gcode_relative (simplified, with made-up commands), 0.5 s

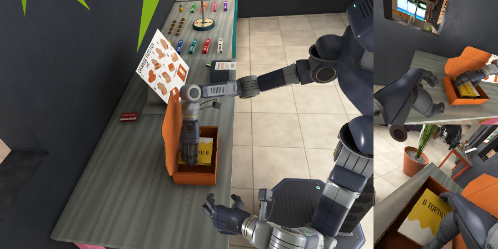R 564 40 64, 0 0 -100, -1 100 0, 96, tips 15 -22 117, 21 118 117, 4 117 119, -13 117 116, -28 110 98. L 442 312 185, 13 -81 -57, -99 -17 1, 48, tips 14 -15 124, 24 -78 125, 6 -79 125, -10 -41 67, -21 -39 60. Base. Camera 412 684 874, 18 -69 -70, -98 -14 -12

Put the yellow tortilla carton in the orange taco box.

T1 G91 G1 X-0.3 Y-0.3 Z-48.0
T1 M100 (thumb) 0.7 -4.7 -1.0
T1 M100 (index) -0.2 2.7 -1.1
T1 M100 (middle) 0.0 1.6 0.1
T1 M100 (ring) -0.2 1.7 -0.4
T2 G91 G1 X0.0 Y0.0 Z0.0 A0.0 B0.0 C0.0 S48.3
